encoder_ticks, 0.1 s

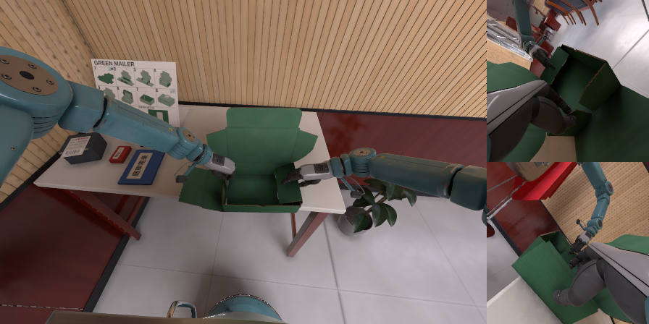R joints 78 43 -106 70 -13 49 57, 507 -150 839, 15 45 -88, -11 89 44, 32, tips 14 16 124, 15 80 126, 6 47 69. L joints 108 19 -146 86 7 12 67, 523 86 838, 23 0 -97, -2 100 0, 0, tips 16 -41 122, 17 -53 124, 7 -45 63. Torso joints 305. Base. Head 3 49. Camera 145 5 1358, 66 3 -75, 5 -100 0
2934,2536,843,2846,1904,2605,2698,32,14,16,124,15,80,126,6,47,69,3280,2261,391,3029,2131,2190,2813,0,16,-41,122,17,-53,124,7,-45,63,305,0,0,2048,2080,2603

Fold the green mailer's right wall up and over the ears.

2910,2533,854,2811,1915,2635,2676,26,15,20,124,16,76,125,6,43,75,3280,2257,390,3023,2132,2193,2816,0,17,-57,115,19,-37,116,7,-45,62,304,0,0,2048,2080,2602
